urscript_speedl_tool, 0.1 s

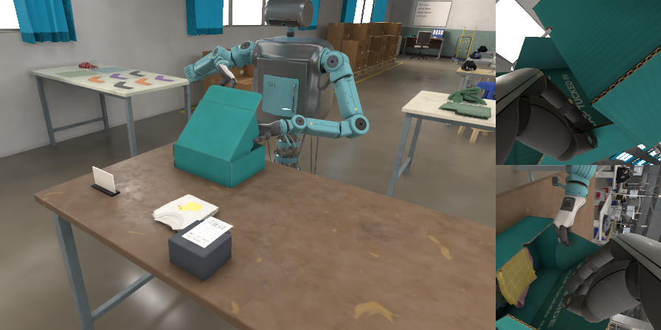R -108 330 1447, -42 68 -60, 82 0 -58, 3, tips 15 38 123, 21 56 125, 4 56 125. L 31 452 1230, -50 6 -87, 87 0 -50, 0, tips 15 -31 124, 20 -45 124, 5 -46 125. Base. Camera 1395, 1 42 91, 100 -3 0

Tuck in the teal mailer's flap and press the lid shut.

speedl(in_tool([-0.086, 0.086, -0.076, 0.01, 0.65, 0.00]), a=5) # right
rq_move(243) # right
set_thumb([0.000, 0.000, 0.000]) # right
set_index([0.000, 0.000, 0.000]) # right
set_middle([0.000, 0.000, 0.000]) # right
speedl(in_tool([0.000, 0.000, 0.000, 0.00, 0.00, 0.00]), a=5) # left
rq_move(255) # left
set_thumb([0.000, 0.000, 0.000]) # left
set_index([0.000, 0.000, 0.000]) # left
set_middle([0.000, 0.000, 0.000]) # left
set_base([0.000, 0.000, 0.00])
